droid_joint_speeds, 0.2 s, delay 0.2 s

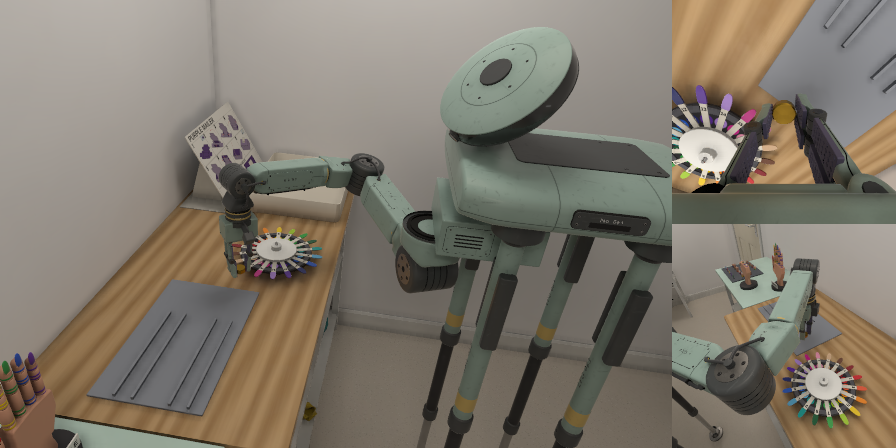R joints 67 99 -81 108 -78 96 -84, 685 -102 97, 0 0 -100, 81 59 0, 28. Torso joints 617. Base. Camera 358 928 853, 7 -86 -50, -99 -12 7

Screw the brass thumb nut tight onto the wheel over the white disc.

[0.54, 0.06, -0.05, -0.17, 0.01, -0.02, -2.07, 0.80, -0.006, 0.000, 0.000, 0.00]
